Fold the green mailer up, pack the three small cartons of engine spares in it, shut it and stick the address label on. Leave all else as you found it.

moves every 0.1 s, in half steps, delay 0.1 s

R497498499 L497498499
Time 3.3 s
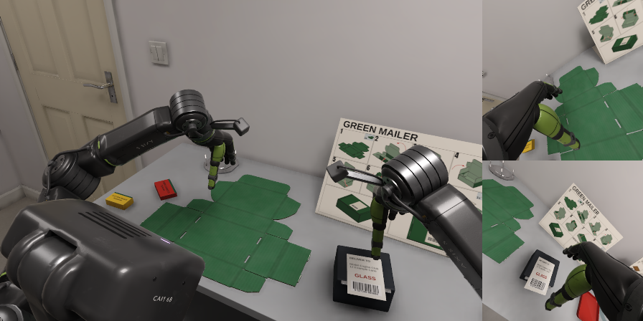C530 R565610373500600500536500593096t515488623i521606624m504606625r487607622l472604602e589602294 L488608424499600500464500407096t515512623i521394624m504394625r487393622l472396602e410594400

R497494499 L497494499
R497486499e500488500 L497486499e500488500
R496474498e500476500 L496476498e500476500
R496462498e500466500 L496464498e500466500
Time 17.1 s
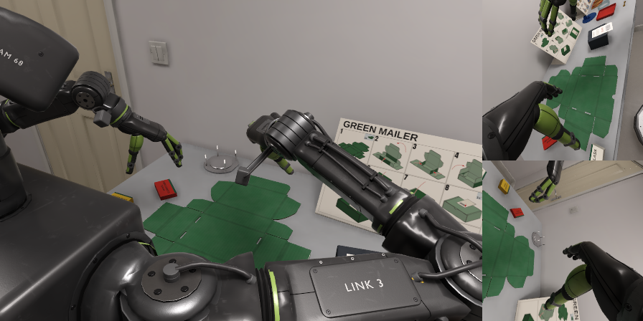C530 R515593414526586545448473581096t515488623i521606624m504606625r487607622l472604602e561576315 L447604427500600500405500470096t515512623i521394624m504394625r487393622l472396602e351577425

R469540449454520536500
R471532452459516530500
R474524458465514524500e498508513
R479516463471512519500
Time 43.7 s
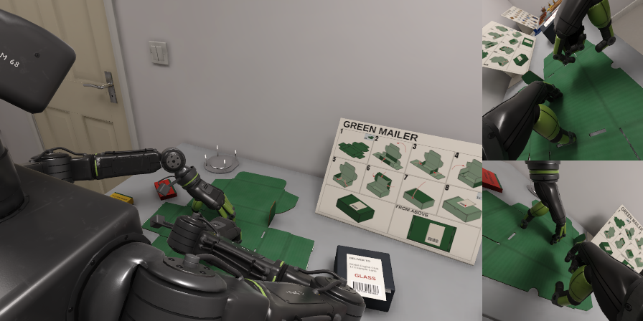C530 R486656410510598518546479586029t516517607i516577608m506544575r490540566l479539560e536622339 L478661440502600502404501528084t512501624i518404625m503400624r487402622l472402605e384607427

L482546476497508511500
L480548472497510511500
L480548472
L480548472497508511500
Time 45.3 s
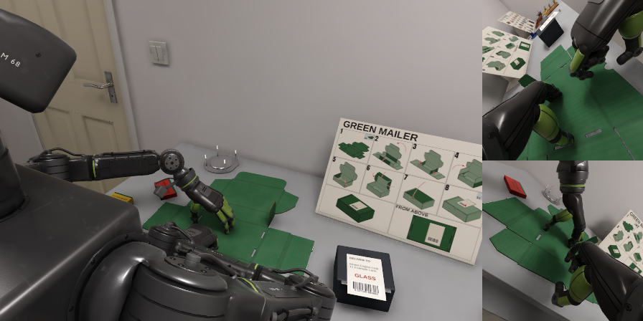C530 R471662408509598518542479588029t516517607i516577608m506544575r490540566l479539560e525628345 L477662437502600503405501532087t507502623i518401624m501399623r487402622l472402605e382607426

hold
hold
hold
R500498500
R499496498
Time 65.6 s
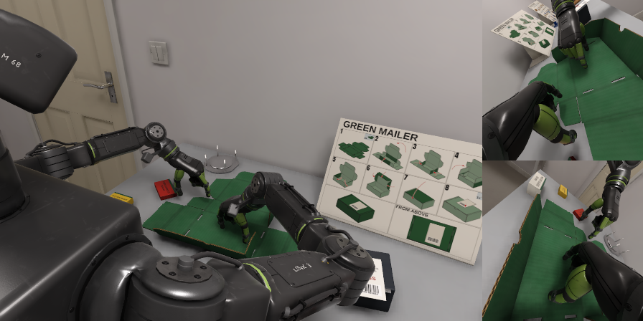C530 R494661433500600500427500568050t515502625i515590625m506544574r490540566l478539560e539608348 L462655470507600497402507517048t515495622i516408625m506456574r490460567l478461560e382603428

Rt500501500 L502502503499500498500t500493489i500512483
Lt500495492i500503493
R502532495 Lt499499499
Rt500502500i499500500 L499500503t500494499i500503501m500500499r500500498l500500499
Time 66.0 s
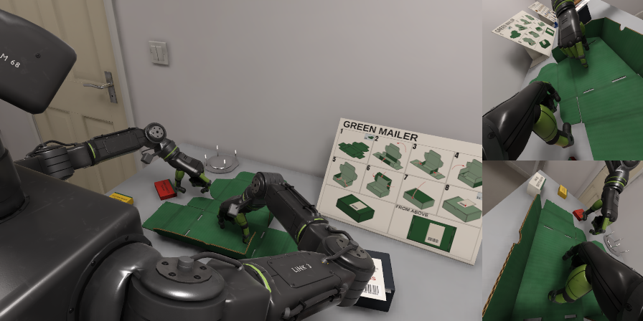C530 R494661433500600500427500568050t515502625i515590626m506544574r490540566l478539560e540608348 L462656471508600496402508517031t516486609i516422609m506456574r490460567l478461560e383603428

Rt500507500i500494500m500500498r500500498l501501498 L498500504502498499500t500498499i500502498m500501500r500500499l501500500
Rt500512500i500489500m500500497r500500497 L499500503t501495499i501506498m500500499r500500499l501500499
Rm500500497l501501497 L499502503499500498500t501490498i502510497m500500497r500500497l500500497
Rt500508500i500494500m500500497r500500497 Lt500501499i500499499m500499500r500500501l500500501
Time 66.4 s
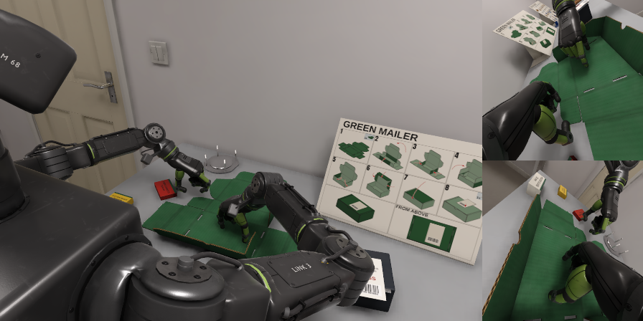C530 R493661433500600500427500568048t515504624i515588625m506544572r490540565l479540558e539608349 L462656471508600497402508516026t516482607i516424608m506457574r490460565l479461559e382603428

Rt500503500i500497500m500500497r500500497l500500498 L501500502m500500501
Rt501500500i500499500m500500497l500500498 L502508503502500496500r500500502l500500502
Rt500498500i500500501m500500497r500501498 L502522508503498494500
Ri499501501m500500499r500501499 L501530506
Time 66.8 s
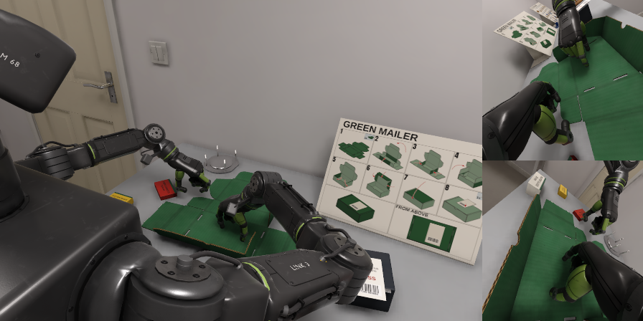C530 R493661433500600500427500568043t515508624i516588625m506544568r490540561l479540555e539608349 L462657472511599498402511517027t516482606i516424607m506456574r490460566l479461560e383605427

Rt500497500m500500501r500501501l500500501 L501522502t500501500
Rt500497500i499502500m500500503r500500502 L501514502502500499500
Rm500500503l500500502 L500512500
Ri500502500m500500503r500500502 L500510500
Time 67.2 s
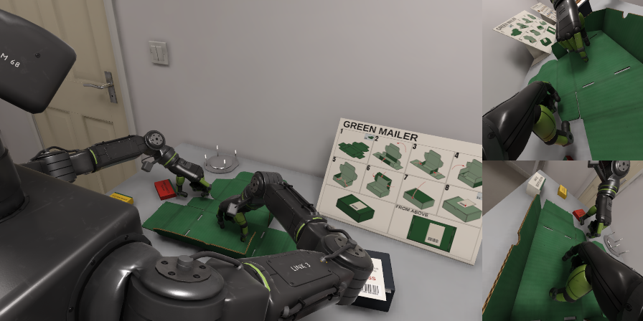C530 R493661433500600500427500568044t515507624i515588625m506544569r490541562l478540556e539608349 L463662473512599498402512516028t516483607i516423607m506456574r490460566l478461560e384607427

Rt500496500l501499502
L502500499
Rm500500501r500499501
hold
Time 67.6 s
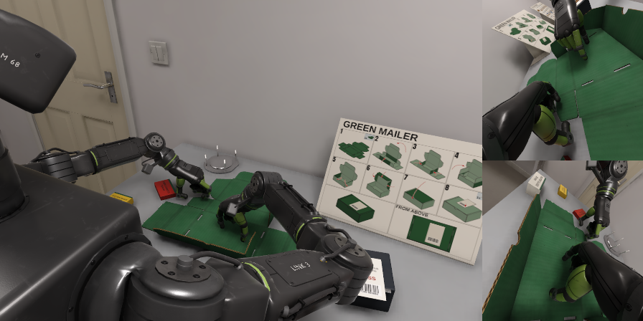C530 R493661433500600500427500568044t515507624i516588625m506544571r490541563l479539558e539608349 L463663473512599498402512516028t516483607i516423607m506456574r490460566l478461560e384607426

hold
Rm500500501
L499500503
Rr500500501
hold
Rl500500501
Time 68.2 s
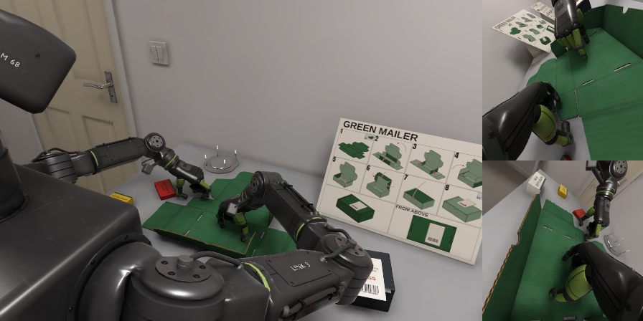C530 R493661433500600500427500568045t515506624i516588625m506544573r490540565l479539558e539608349 L463663473512599498402512516028t516483607i516423607m506456574r490460566l478461560e385607426

hold
L502500499
L502504499
L502510499
L502510499
L502510499
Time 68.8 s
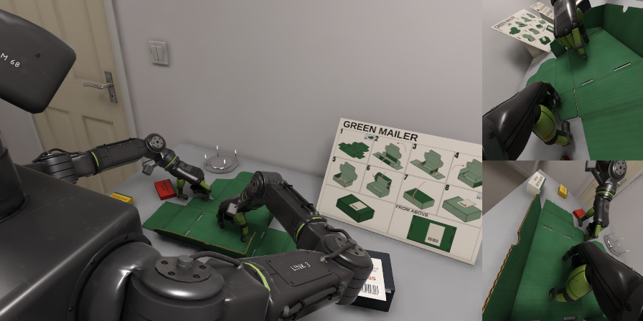C530 R493661433500600500427500568045t515506624i516588625m506544573r490540565l479539559e539608349 L463664473512599498402512516028t516483607i516423607m506456574r490460566l478461560e385608426

L502510499
L502510499
L500500500
hold
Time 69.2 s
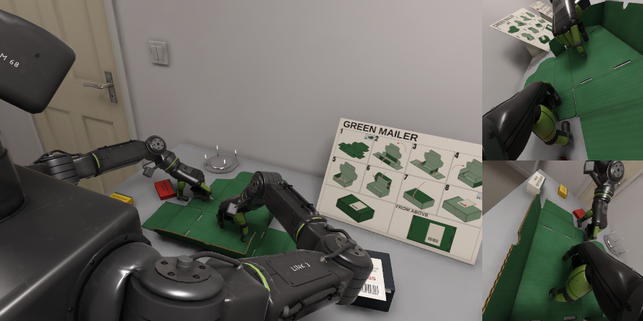C530 R493661433500600500427500568045t515506624i516588625m506544573r490540565l479539559e539608349 L463666473512599499402512516028t516483606i516423607m506456574r490460566l478461560e386608426

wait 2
L502500499
hold
L503500498
L507500496
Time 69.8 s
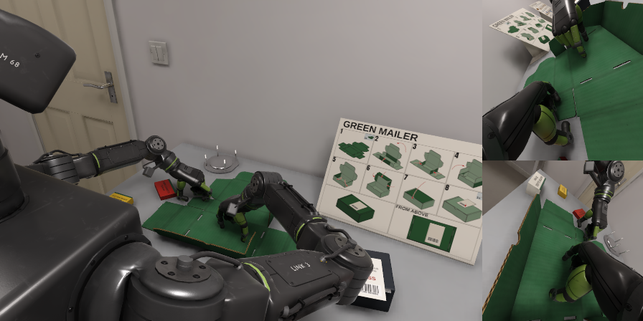C530 R493661433500600500427500568045t515506624i516588625m506544573r490540565l479539559e539608349 L463666473512599498402512516028t516483607i516423607m506456574r490460566l478461560e386608426

L510500497
L510500497
L510500497
L511500496
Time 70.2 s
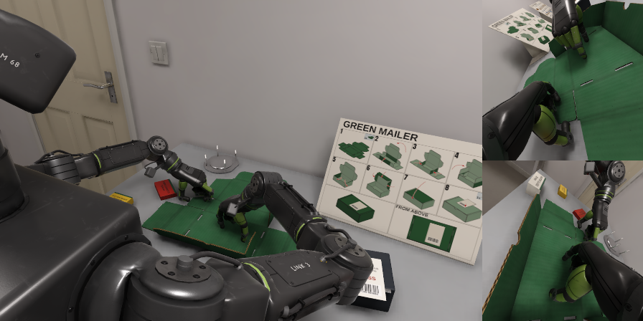C530 R493661433500600500427500568045t515506624i516588625m506544573r490540565l479539559e539608349 L465666472512599498402512516029t516483607i516423607m506456574r490460566l478461560e387608426

L500500500
hold
Lt501499500
hold
